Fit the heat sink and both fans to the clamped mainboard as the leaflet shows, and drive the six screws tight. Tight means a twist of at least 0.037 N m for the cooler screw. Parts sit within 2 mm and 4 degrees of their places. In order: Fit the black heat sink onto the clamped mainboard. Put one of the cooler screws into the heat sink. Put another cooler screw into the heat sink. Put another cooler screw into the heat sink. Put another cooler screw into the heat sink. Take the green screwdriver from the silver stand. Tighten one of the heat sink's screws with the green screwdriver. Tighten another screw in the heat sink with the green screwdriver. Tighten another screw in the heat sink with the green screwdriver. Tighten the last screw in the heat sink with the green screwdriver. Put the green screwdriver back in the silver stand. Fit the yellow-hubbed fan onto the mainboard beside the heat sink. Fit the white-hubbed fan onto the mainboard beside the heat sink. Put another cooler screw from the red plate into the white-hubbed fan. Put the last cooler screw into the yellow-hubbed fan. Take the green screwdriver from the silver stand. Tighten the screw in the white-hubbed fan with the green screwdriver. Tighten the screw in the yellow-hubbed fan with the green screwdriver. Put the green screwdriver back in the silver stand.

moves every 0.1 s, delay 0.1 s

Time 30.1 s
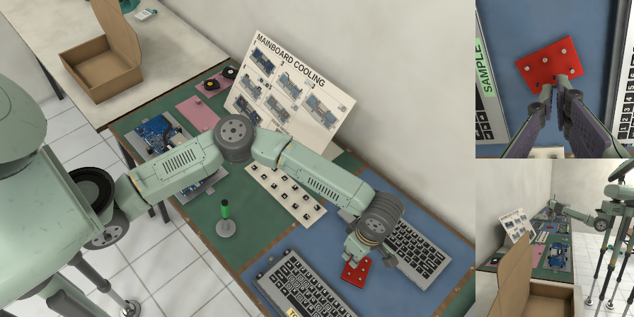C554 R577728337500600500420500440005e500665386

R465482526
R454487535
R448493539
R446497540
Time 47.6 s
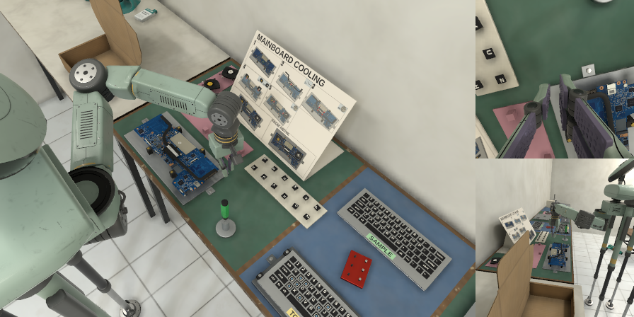C554 R500722399500600500409500459012e419661429

R554500463500505500500
R554500463500506499500
R553500463500506499500
R554500463500505499500
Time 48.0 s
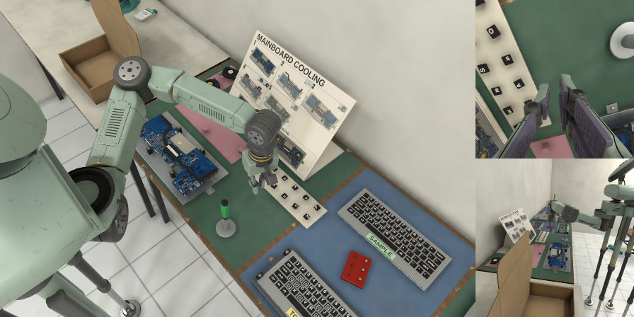C554 R523722384499600500406500466012e447660426

R553500464500505499500
R554500464500505499500
R554500464500505499500
R554500464500505499500
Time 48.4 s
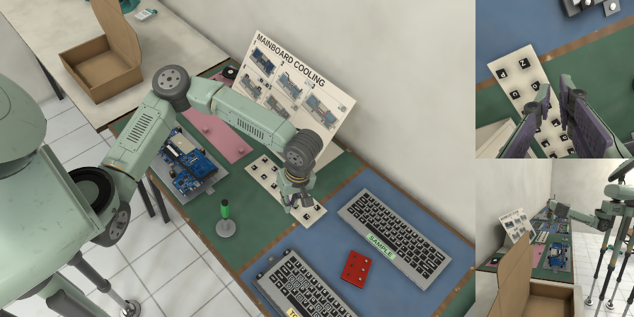C554 R545722369499600500404499472012e471661415

R555500464500506499500
R555501464500506499500
R554503464500505499500
R552506465500505499500
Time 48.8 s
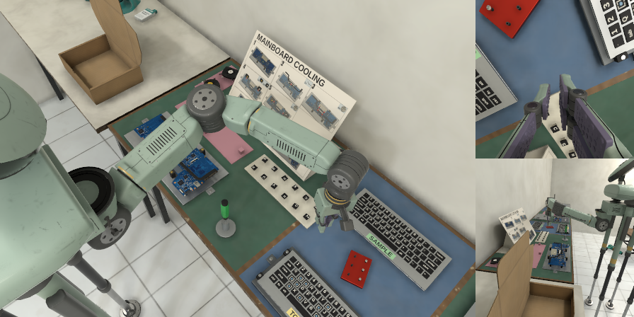C554 R567722354499600500402499480012e492664397

R548509469500505499500
R542513473500504499500
R531518481500503498500
R522520488500503498500
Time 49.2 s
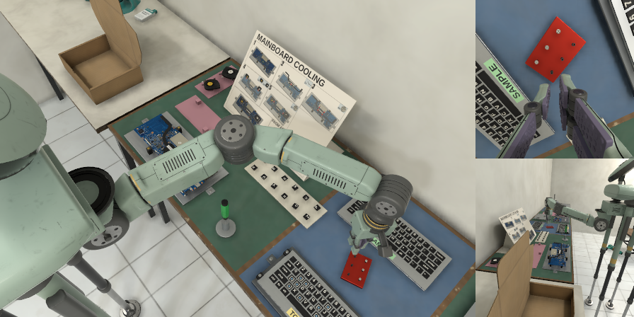C554 R585726341499600500401499486012e505669378

R512518496
R505514499500501499500
R501508502
hold
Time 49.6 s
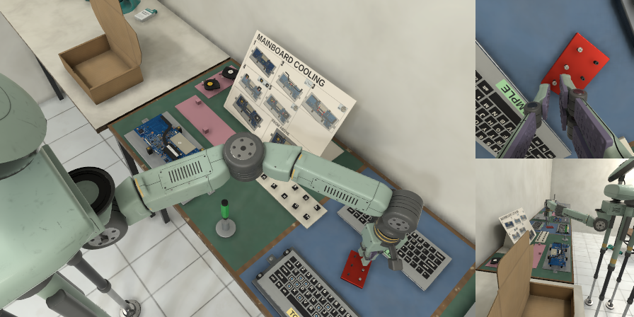C554 R590733338500600500401500488012e507673375

hold
hold
R500503500
R500505500
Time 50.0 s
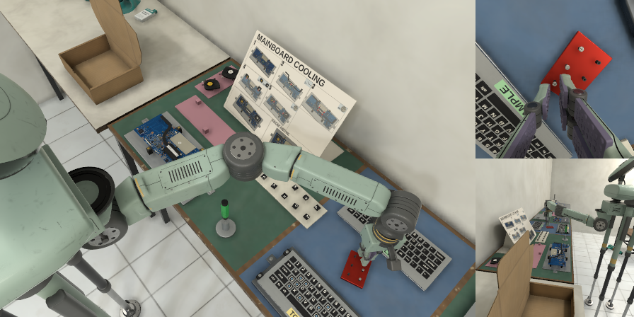C554 R590733339500600500401500488012e507673375

R500506500
R500504501
R500503500
R500501500
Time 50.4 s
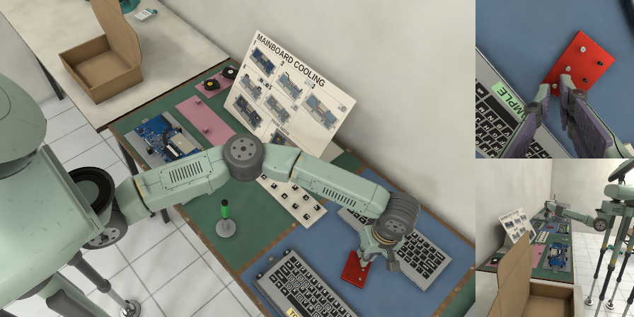C554 R590735339500600500401500488012e507674376

hold
hold
R500500500500500500494
hold
hold
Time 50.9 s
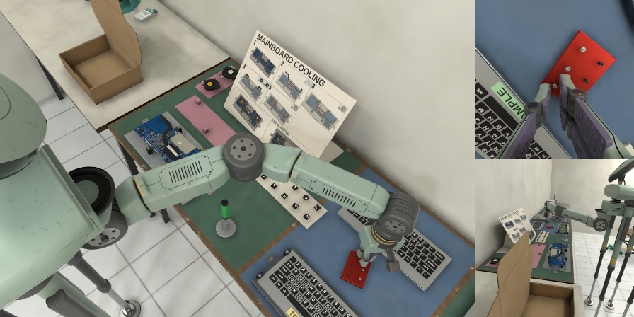C554 R590735339500600500401500488006e507674376

hold
hold
R500500500500500500497
hold
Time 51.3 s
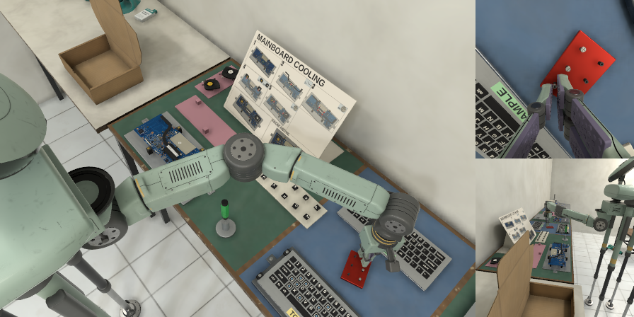C554 R590735339500600500401500488005e507674376

hold
R500498500
R500495500
R500492500
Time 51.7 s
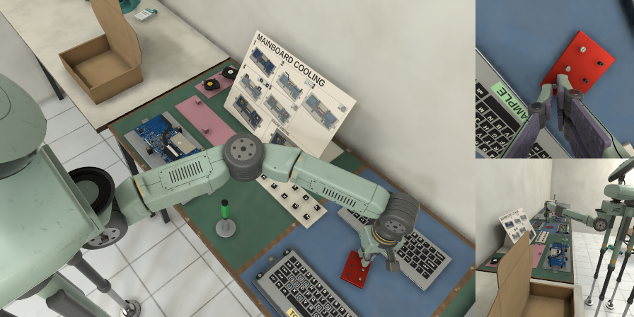C554 R590734339500600500401500488005e507673376

R499489501
R496483503
R490479506
R477479513
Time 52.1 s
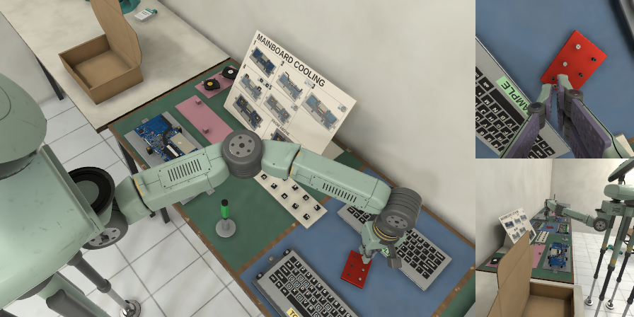C554 R588728340500600500401500488005e505670378

R464481521
R452487529
R447492532
R444497534500501501500
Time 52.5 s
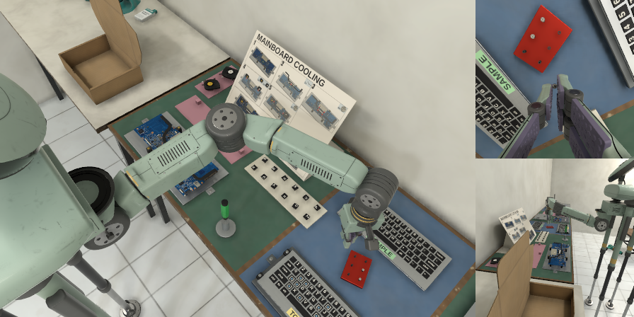C554 R570722350501600500401501488005e492664397

R444499533
R444500533
R443500534
R444500534
